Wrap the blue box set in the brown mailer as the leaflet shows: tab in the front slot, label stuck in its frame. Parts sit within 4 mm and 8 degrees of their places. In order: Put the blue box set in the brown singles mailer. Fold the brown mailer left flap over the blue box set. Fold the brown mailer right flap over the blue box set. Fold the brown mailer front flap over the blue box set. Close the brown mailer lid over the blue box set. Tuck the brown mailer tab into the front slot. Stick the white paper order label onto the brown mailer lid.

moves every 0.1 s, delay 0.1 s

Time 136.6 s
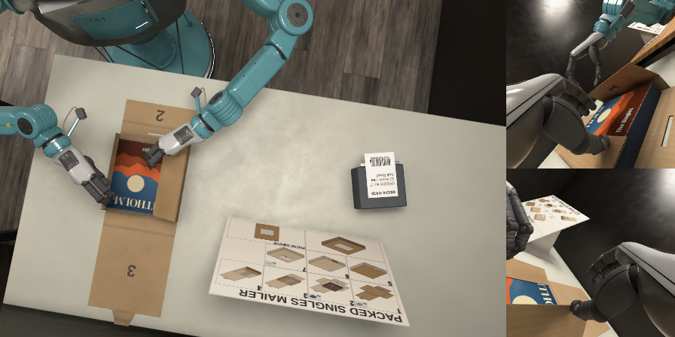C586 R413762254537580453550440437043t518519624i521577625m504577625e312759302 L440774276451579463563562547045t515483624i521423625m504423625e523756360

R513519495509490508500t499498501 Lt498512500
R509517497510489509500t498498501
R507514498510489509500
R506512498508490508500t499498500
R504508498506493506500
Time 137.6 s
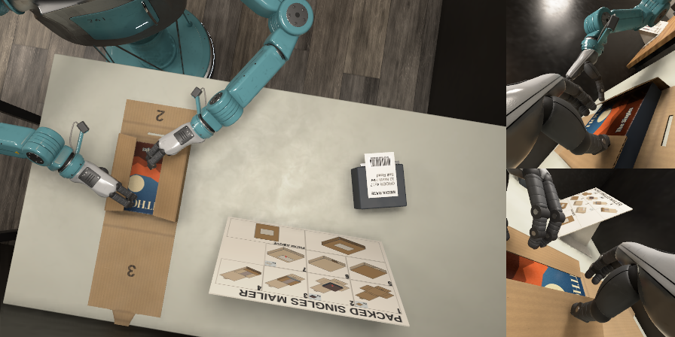C586 R418771253529593477572463441045t515517625i521577625m504577625e317752297 L440774276451579463563562547045t515483624i521423625m504423625e523756360

R502502498501499501500t499484499i500511500m500511500
R504502497501498502500t500477498i500515500m500515500
R504502497502497503500t501474497i500517500m500517500
R504503498502496504500t502476495i500514500m500517500
R505504497503496504500t502480494i500510499m500513500 Lt498512500
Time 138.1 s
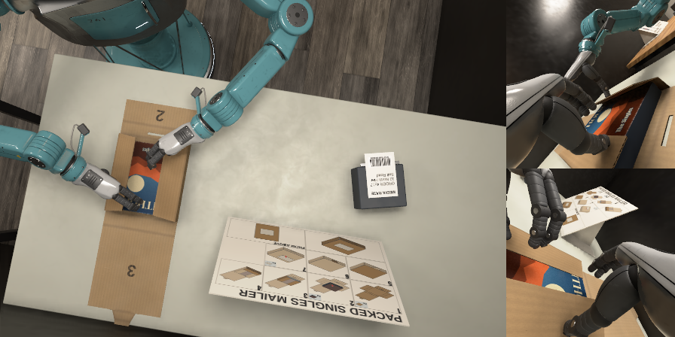C586 R419772253526594480575467443091t514490623i521597626m504596625e319751296 L440774276451579463563562547045t515483624i521423625m504423625e523756360

R505504497503496504500t502488495i500506499
R505503497503496504500t502496498i500504499
R505504498503496504500t503502501
R505504498502496504500t504506503e508493496 Lt498511501
R506504498502496504500t503509504
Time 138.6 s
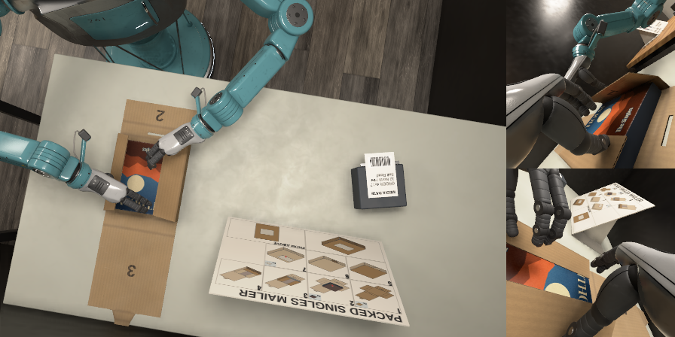C586 R421774252519597487582477448096t517477618i521606624m504606625e325747293 L440774276451579463563562547045t515483624i521423625m504423625e522756360

R505504498503496504500t503510504
R506504497503496504500t501512504
R506504497503496504500t499512504
R507505498502496504500t498512504
R506506498502496504500t498512504
